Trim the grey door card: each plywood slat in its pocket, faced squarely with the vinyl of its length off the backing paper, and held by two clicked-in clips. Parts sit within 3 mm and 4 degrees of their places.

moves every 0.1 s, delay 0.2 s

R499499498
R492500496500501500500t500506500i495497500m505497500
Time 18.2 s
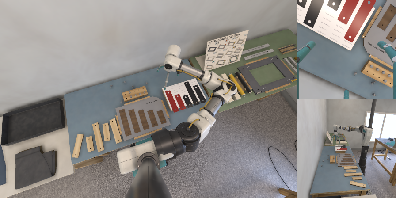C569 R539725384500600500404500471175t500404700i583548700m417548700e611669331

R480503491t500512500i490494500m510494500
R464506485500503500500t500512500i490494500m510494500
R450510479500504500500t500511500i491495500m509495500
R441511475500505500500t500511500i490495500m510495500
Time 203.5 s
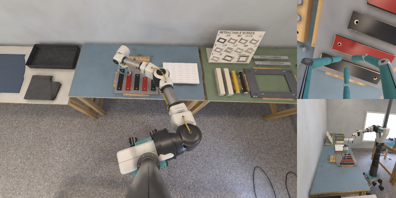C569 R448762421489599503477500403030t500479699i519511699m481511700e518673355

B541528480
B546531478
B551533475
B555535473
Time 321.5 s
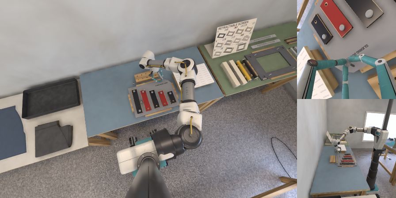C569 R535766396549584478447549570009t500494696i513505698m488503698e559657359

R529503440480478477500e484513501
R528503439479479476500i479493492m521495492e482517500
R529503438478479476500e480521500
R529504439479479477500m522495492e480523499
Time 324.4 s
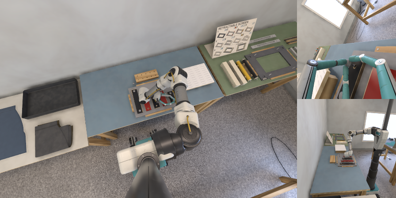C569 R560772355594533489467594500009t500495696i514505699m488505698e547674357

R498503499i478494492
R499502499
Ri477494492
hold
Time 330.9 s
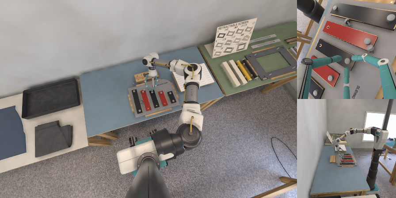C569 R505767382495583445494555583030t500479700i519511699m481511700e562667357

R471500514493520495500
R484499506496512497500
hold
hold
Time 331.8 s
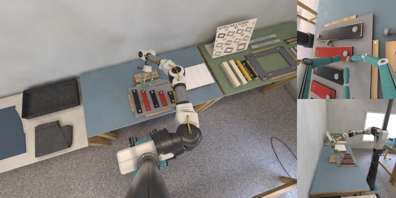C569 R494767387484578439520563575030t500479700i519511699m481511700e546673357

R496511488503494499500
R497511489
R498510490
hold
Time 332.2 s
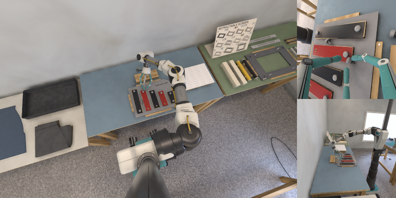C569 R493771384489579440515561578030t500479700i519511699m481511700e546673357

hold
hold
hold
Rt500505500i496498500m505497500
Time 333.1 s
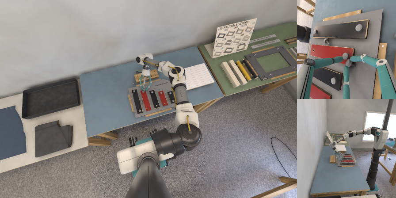C569 R492774383490580440514560578020t500484700i515509700m486508700e546674357

Rt500505497i490495496m510495495
Rt500510496i483492493m517491493
R500496500t500513495i479490491m521490491
R501492503
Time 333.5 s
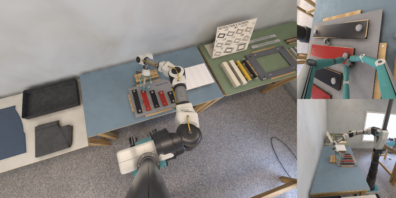C569 R492774383490580440514560578011t500492697i514505699m488503698e546674357

R501488506t500508497
R501485508
R501487507
R500491503i479492492
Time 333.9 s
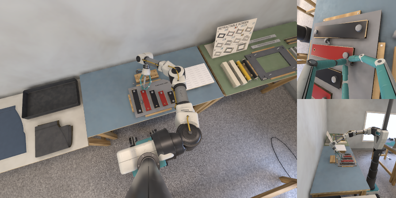C569 R493771384490580440514560578009t500494696i514505698m488503698e546673357

Rm521493492
hold
hold
R501493492497501501500
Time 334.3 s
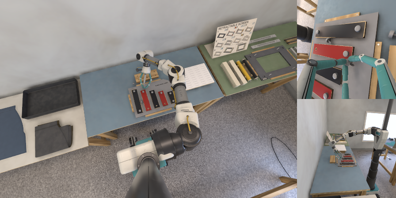C569 R493769386490580440514560578009t500494696i514505698m488503698e545672357

R504489483494503503500
R508490469489507504500
R512494456485509506500e538507497
R514499447481511506500e541512493
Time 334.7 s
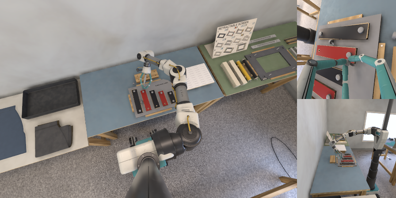C569 R495766380484574435516567573009t500494696i514505698m488503698e551672357

R514501444480511507500e542515490
R514502442480511507500e543518487
R514502442480511507500e543519484
R514502442480511507500e541520482
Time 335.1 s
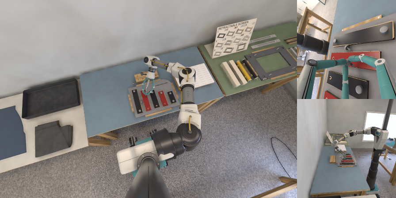C569 R497766363472559425518580557009t500494696i514505698m488503698e565676354

R514503443480511507500t500506498i479493492m522494492e538521481
R512508451483509506500
R509513462487507504500
R504511477492504502500
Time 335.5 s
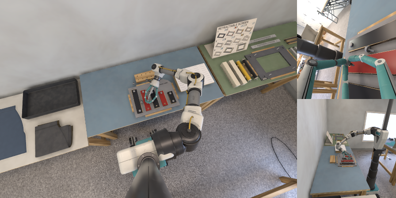C569 R501766345459539418516592536009t500494696i514505698m488503698e578682348

R501506488496502501500i478493492
hold
hold
hold
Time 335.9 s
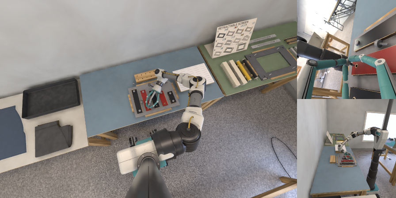C569 R501769339455533417516595529009t500494696i514505699m488503698e580685346

R500503498502500503500i478494492
R500507497503500505500
R500507496503500505500
R500505496m522495491
R499503495m523495491
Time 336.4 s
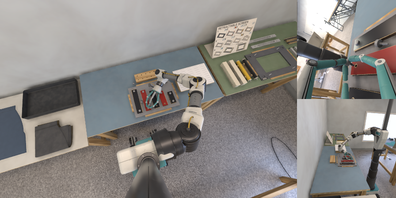C569 R501770339453533418512594531009t500494696i513505699m488503698e581687345

R499503495
R499503496
R499503498
R499503499
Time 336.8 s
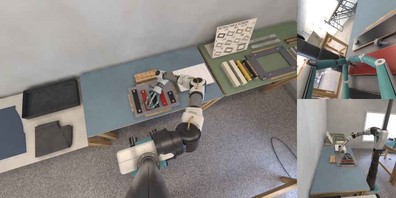C569 R501772338453533418511594531009t500494696i514505699m488504698e581687345

R500503499
R500502499
R500501499
hold
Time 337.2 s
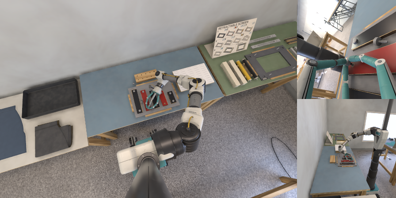C569 R502773338453533418511594531009t500494696i514505699m488504698e580688345

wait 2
Rt500503499i489497496m512497496
R499498499t500501500i500500501m500500501
R499497499t500499500i501500500m499501500
Rt500498500i501501500m499501500
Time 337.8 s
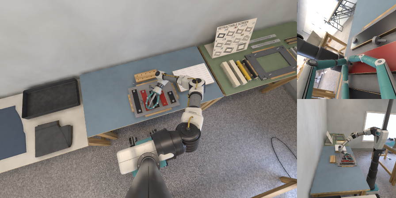C569 R502774338453533418511594531010t500494696i514505699m488504698e580689345

R499497498t500497500i501501499m499501499
R499496498501500499500t500497500i502501500m498501500
R499490498508500495500t500491501i504504500m495504500
R499484497516500490500t500490502m496505500
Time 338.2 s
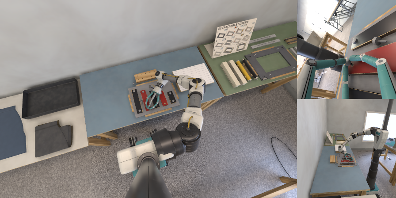C569 R501773338453533418511594531015t500491697i516507699m486505699e581688345

R498482496524501485500t500491502i501503500m497504500e535451500
R498485494529501483500t500495502e533447499
R497488494531501482500m499501501
R496490494531501482500
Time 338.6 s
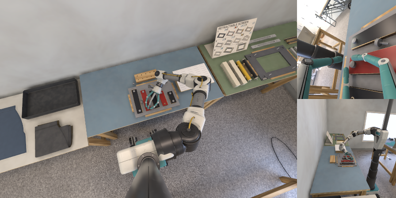C569 R502770338460557428524582551029t500480699i519510699m482510699e590675345

R495490493531501482500t500499500
R494491493531501482500
R494492493528501484500
R494493494523501487500
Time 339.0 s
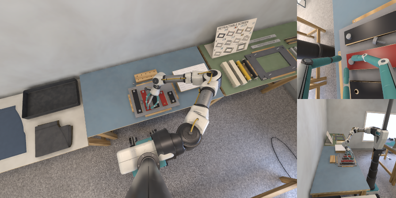C569 R502770338473582450538557573031t500478699i519510699m481511700e594661345

R495495496515501492500
hold
hold
hold
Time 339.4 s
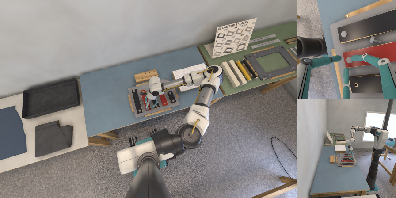C569 R501769338485595472545532583031t500478699i519510699m481511700e592657347

hold
R500501499t500502500i498499501m503499500
R500503499t500505500i497498501m505498500
R500504499i496498500m505498500
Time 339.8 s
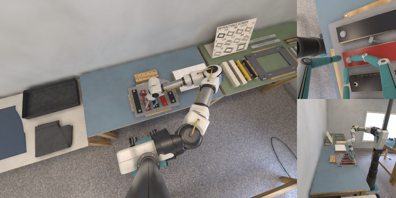C569 R501769338485595473545531584030t500478699i518510699m481510700e592657347

R499504499t500505500i495497500m505497500
R499504499t500505500i495497500m505497500
R499504499t500505500i495498500m505497500
R499504499t500505500i495498500m505497500
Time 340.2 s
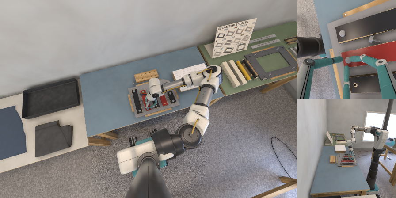C569 R501771338485595473545531584017t500485699i513507700m488507700e592658347

R499504498t500505500i495497500m505497500
R499508498t500505500i496497500m505497500
R499512498t500505500i495497500m505497500
R500515498t500505500i495498500m504498500
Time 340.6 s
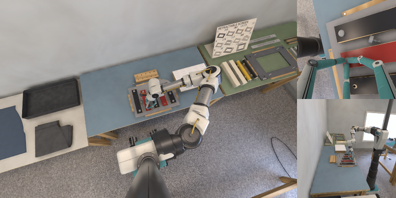C569 R501772338485595473545531584003t500492699i507504700m494503700e592659347

R499519497t500502500i499501500m502501500
R499519495t500505498i494499498m508499498
hold
Rt500509497i491499499m512499499
